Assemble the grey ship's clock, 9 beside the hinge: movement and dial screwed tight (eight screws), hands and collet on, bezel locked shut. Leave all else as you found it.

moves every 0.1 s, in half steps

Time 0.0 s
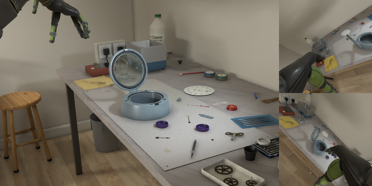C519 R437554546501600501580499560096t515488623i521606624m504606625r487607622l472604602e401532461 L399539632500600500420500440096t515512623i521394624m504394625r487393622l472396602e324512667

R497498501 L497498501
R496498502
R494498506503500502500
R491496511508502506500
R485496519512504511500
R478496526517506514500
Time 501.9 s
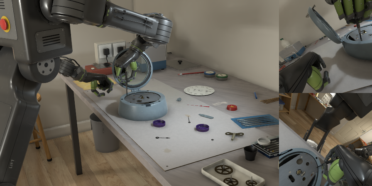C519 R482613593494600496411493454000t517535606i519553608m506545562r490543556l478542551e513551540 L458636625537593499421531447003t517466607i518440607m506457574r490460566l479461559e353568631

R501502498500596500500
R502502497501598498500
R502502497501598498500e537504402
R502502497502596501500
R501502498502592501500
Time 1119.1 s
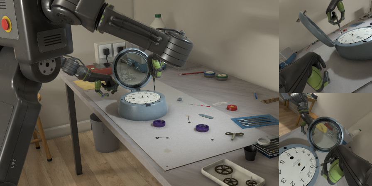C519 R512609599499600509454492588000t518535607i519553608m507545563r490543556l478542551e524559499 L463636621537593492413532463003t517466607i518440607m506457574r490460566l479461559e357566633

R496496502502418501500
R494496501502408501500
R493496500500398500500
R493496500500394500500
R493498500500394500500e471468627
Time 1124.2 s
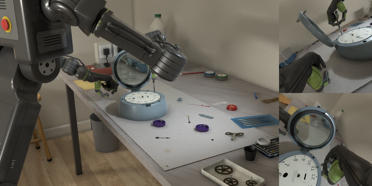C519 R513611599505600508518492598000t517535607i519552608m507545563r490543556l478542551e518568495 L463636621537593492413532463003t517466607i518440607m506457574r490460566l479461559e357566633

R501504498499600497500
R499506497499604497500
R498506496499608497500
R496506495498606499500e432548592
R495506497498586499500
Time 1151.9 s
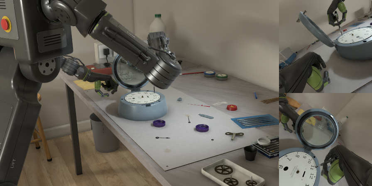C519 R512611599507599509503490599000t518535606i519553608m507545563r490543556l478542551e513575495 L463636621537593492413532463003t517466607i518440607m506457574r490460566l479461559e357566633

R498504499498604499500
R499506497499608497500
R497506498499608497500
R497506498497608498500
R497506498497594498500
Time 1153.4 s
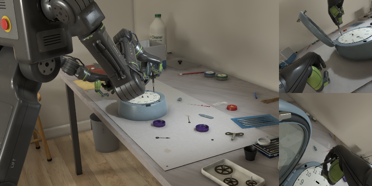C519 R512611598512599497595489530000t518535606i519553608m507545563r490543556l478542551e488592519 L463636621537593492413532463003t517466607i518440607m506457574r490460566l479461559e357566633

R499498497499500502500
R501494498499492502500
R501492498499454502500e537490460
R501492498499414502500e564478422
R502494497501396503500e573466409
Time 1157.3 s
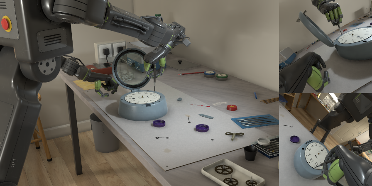C519 R511611599488599500416490447000t518536606i519553608m507545563r490543556l478542551e508553548 L463636621537593492413532463003t517466607i518440607m506457574r490460566l479461559e357566633

hold
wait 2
R498500496t502512494i503488491
hold
R499500497
hold
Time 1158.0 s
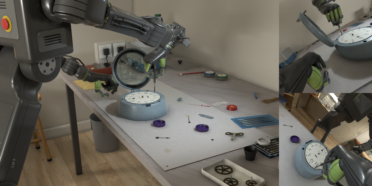C519 R511611599488599500415490447000t518535606i519553608m507545563r490543556l478542551e508553548 L463636621537593492413532463003t517466607i518440607m506457574r490460566l479461559e357566633

R497500498
hold
hold
R498500496
hold
R499502497
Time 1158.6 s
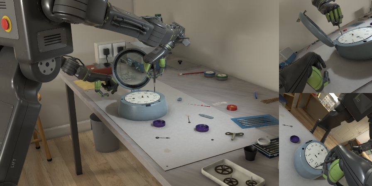C519 R511611599489599500416491447000t518535606i519553608m507545563r490543556l478542551e508553548 L463636621537593492413532463003t517466607i518440607m506457574r490460566l479461559e357566633

hold
R498504496
hold
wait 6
R499504497500528500500
R499502497500554500500
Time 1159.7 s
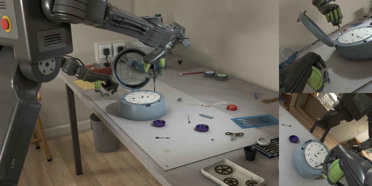C519 R511611599489599501412491454000t518535606i519553607m507545563r490543556l478542551e509554546 L463636621537593492413532463003t517466607i518440607m506457574r490460566l479461559e357566633

R502502497500566500500e537526431
R502502497500562500500
R501502496500540500500
R498502496502516501500
hold
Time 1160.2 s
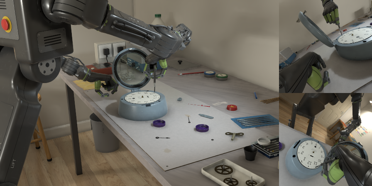C519 R511611599491599506401491494000t518535606i519553607m507545563r490543556l478542551e515559533 L463636621537593492413532463003t517466607i518440607m506457574r490460566l479461559e357566633

hold
hold
hold
R499502497500528500500
R501502498500556500500
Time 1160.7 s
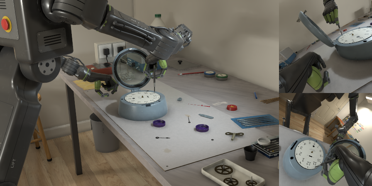C519 R511611600492599507401491508000t518535606i519553607m507545563r490543556l478542551e516560530 L463636621537593492413532463003t517466607i518440607m506457574r490460566l479461559e357566633

R503502495500566500500
R501500496500562500500
R499500497500540500500
hold
hold
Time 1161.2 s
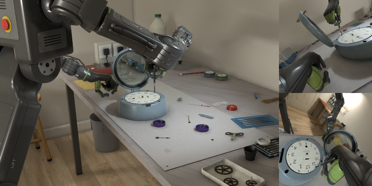C519 R512611599495599510410491542000t518535606i519553607m507545563r490543556l478542551e519564516 L463636621537593492413532463003t517466607i518440607m506457574r490460566l479461559e357566633

hold
hold
hold
R501502496500532500500
R502502497500562500500
R502502494500572500500e506506430
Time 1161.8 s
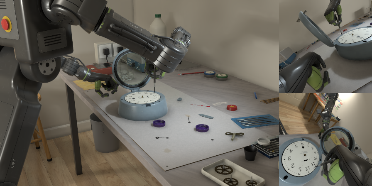C519 R512611599497599510421491561000t518535606i519553607m507545563r490543556l478542551e519566510 L463636621537593492413532463003t517466607i518440607m506457574r490460566l479461559e357566633

R501502496500568500500
R499502497500544500500
hold
R498502499500504500500
hold
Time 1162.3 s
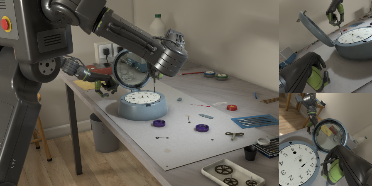C519 R513611599500599511445491583000t518535606i519553607m507545563r490543556l478542551e520566501 L463636621537593492413532463003t517466607i518440607m506457574r490460566l479461559e357566633

hold
R499502494500530500500
R501504496500560500500
R499504494498572499500
R498504496498568499500
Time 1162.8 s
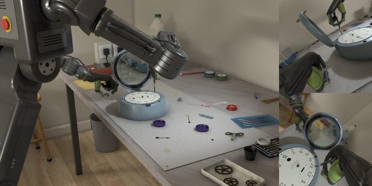C519 R513611599504599510478491597000t518535606i519553607m507545563r490543556l478542551e519567496 L463636621537593492413532463003t517466607i518440607m506457574r490460566l479461559e357566633

R498502499500544500500
hold
hold
hold
R498502496
hold
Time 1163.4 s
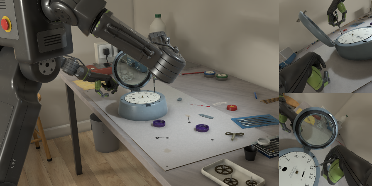C519 R513611599506599509497491600000t518535606i519553607m507545563r490543556l478542551e517569495 L463636621537593492413532463003t517466607i518440607m506457574r490460566l479461559e357566633

R498502496500504500500
R498504496500524500500
R498504496498544499500
R498504496498552499500
R499504497500556500500
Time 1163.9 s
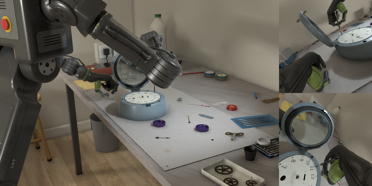C519 R513611599508599508523491597000t518535606i519553607m507545563r490543556l478542551e514574496 L463636621537593492413532463003t517466607i518440607m506457574r490460566l479461559e357566633

R498504496500556500500
R498504496498552499500
R497504498498534499500
hold
R499504497
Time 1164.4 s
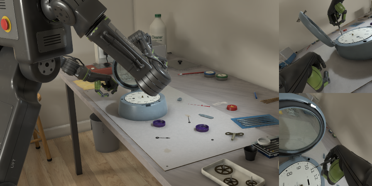C519 R513611598510599505555490583000t518535606i519553607m507545563r490543556l478542551e508581501 L463636621537593492413532463003t517466607i518440607m506457574r490460566l479461559e357566633

Ri503488493
hold
hold
R498506496498524499500
R498506496498546499500
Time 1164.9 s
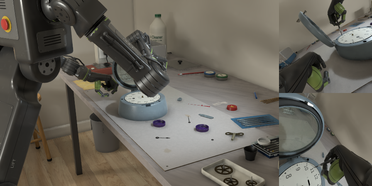C519 R513611598511599503564490576000t518535606i519553607m507545563r490543556l478542551e506582503 L463636621537593492413532463003t517466607i518440607m506457574r490460566l479461559e357566633

R495506497500554500500
R496506495500556500500
R498506496498556499500
R498506496497552501500
R498506496497534501500
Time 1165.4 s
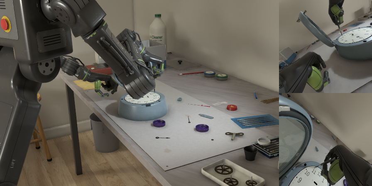C519 R513611598511599498592491538000t518535606i519553608m507545563r490543556l478542551e496588515 L463636621537593492413532463003t517466607i518440607m506457574r490460566l479461559e357566633

hold
hold
R498506496
hold
hold
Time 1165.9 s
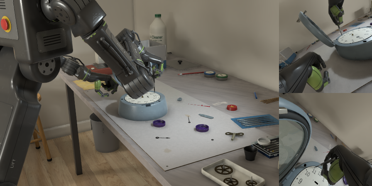C519 R513611598511599498593490535000t518535606i519553608m507545563r490543556l478542551e495588517 L463636621537593492413532463003t517466607i518440607m506457574r490460566l479461559e357566633

hold
hold
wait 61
R497500498498500499500
R496494499497494498500
R497492501498456499500e533486465
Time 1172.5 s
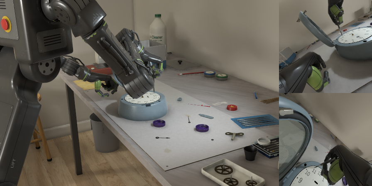C519 R512611598512599497591490541000t518535606i519552608m507545563r490543556l478542551e495588517 L463636621537593492413532463003t517466607i518440607m506457574r490460566l479461559e357566633

R500492500500414500500e561470423
R501494496502396501500e571454408
R501494496502394501500
R499496497501394503500
R500496500501396503500
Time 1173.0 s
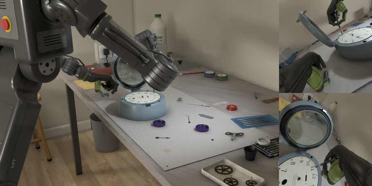C519 R512611598510599506519492598000t518535606i519552608m507545563r490543556l478542551e512576497 L463636621537593492413532463003t517466607i518440607m506457574r490460566l479461559e357566633

R502494501503404502500
R500492500503414502500
R500492500502418501500
R499494502502418501500
R499494502501416503500
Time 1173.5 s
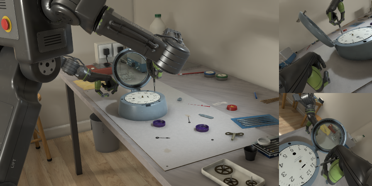C519 R512610599501599511442492581000t518535606i519552608m507545563r490543556l478542551e521564499 L463636621537593492413532463003t517466607i518440607m506457574r490460566l479461559e357566633

R496496502502408501500
R494496501502400501500
R493496500502394501500
R494496498500392500500e481462626
R494498498500392500500
